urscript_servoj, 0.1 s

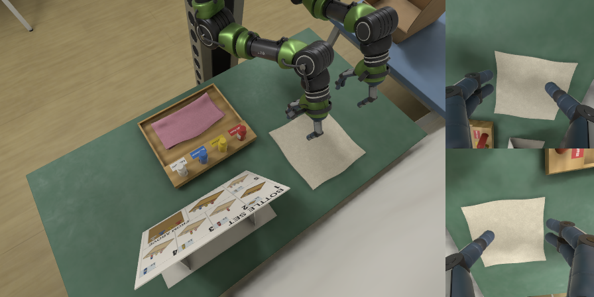R joints -15 12 100 -12 -75 -163, 581 -106 176, -1 -1 -100, -100 4 1, 76, tips 0 -47 146, 12 46 146, -12 45 147. L joints -14 12 101 -10 -75 -165, 580 120 175, -2 0 -100, 100 4 -2, 76, tips 0 47 145, 12 -46 147, -12 -46 147. Torso joints 722. Base. Camera 748 -522 844, -32 22 -92, 54 84 1
servoj([-0.2654, 0.2121, 1.7506, -0.2017, -1.3052, -2.8524]) # right
rq_move(102) # right
set_thumb([0.000, -0.047, 0.146]) # right
set_index([0.012, 0.046, 0.146]) # right
set_middle([-0.012, 0.045, 0.147]) # right
servoj([-0.2378, 0.2026, 1.7620, -0.1776, -1.3039, -2.8804]) # left
rq_move(101) # left
set_thumb([0.000, 0.047, 0.145]) # left
set_index([0.012, -0.046, 0.147]) # left
set_middle([-0.012, -0.046, 0.147]) # left
set_torso([0.722])
set_base([0.000, 0.000, 0.0000])

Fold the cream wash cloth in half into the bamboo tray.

servoj([-0.2460, 0.2711, 1.6009, -0.1950, -1.2138, -2.8520]) # right
rq_move(101) # right
servoj([-0.2261, 0.2672, 1.6043, -0.1752, -1.2112, -2.8745]) # left
rq_move(100) # left
